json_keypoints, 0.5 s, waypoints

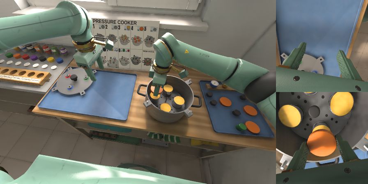R 487 -35 904, -2 1 -100, -99 11 2, 58. L 485 241 975, 1 -1 -100, -99 13 -1, 66. Base. Head 8 54. Camera 158 11 1316, 58 8 -81, 14 -99 0
{"right": {"points": [489.3, -35.3, 1023.8, 526.1, -39.1, 903.2, 448.7, -30.1, 904.5]}, "left": {"points": [483.9, 241.7, 1094.6, 442.1, 246.3, 974.2, 527.8, 235.5, 975.0]}, "base": [0.0, 0.0, 0.000], "head": [0.141, 0.944]}

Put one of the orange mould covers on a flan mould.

{"right": {"points": [489.0, -36.3, 1006.6, 521.5, -38.5, 886.2, 453.9, -30.7, 887.0]}, "left": {"points": [483.7, 241.0, 1095.0, 441.9, 245.6, 974.6, 527.7, 234.8, 975.4]}, "base": [0.1, 0.0, 0.000]}
